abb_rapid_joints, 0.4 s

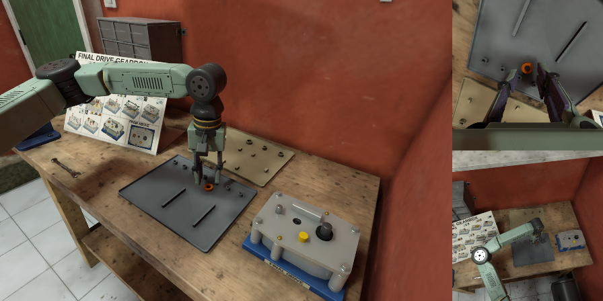R joints -20 101 83 101 78 95 76, 654 -262 49, 0 0 -100, -38 92 0, 36. Torso joints 615. Base. Camera 250 -512 432, 76 37 -54, 46 -89 4
MoveAbsJ [-20.1,100.9,82.7,100.7,77.9,94.7,75.8], vmax, fine, tool0;
g_MoveTo 35.9;
Set_torso [615.4];
Set_base [0.0,0.0,0.0];

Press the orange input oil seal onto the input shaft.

MoveAbsJ [-19.9,100.2,83.6,100.8,78.3,94.3,75.6], vmax, fine, tool0;
Set_base [0.2,-0.1,0.0];
